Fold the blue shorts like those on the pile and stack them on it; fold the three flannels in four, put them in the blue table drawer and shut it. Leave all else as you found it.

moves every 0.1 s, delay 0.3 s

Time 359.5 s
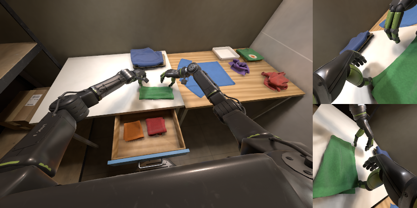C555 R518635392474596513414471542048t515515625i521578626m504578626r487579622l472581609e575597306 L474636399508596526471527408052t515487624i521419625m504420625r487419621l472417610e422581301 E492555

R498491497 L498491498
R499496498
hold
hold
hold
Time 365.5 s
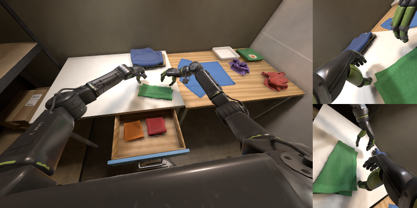C555 R519632390473595514415469542048t515515625i521578626m504578626r487579622l472581609e578598305 L473632401508597525471526408052t515487624i521419625m504420625r487419621l472417610e422579302 E492555

R500506500 L506506503
R499506499 L503506501
R499506499 L501506499
R499505499 L500505498
R499504499 L499504498
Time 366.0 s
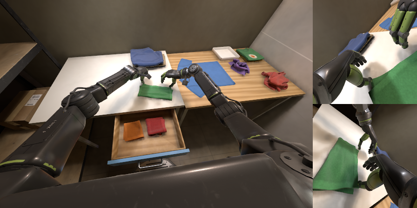C555 R519636391473595514415469542048t515515625i521578626m504578626r487579622l472581609e576599305 L478637405508597525471526408052t515487624i521419625m504420625r487419621l472417610e432580304 E492555

R500503499 L499503498
R500502498 L499502498
hold
L499501498
R500501499
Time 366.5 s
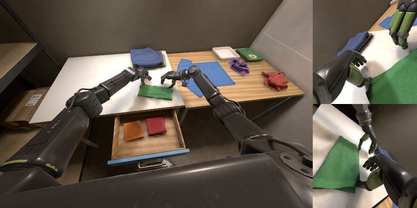C555 R519639391473595514415469542048t515515624i521578626m504578626r487579622l472581609e575600305 L478639406508597525471526408052t515487624i521419625m504420625r487419621l472417610e435581305 E492555

R501501499 L498501498
R502501499 L497501499
R502501498 L496501499
R502501498t499498500 L496501499t500501500
R503501498t499496500 L496501499
L496501498t499502500
R503500499t499495500 L496501498500500500500t498502500
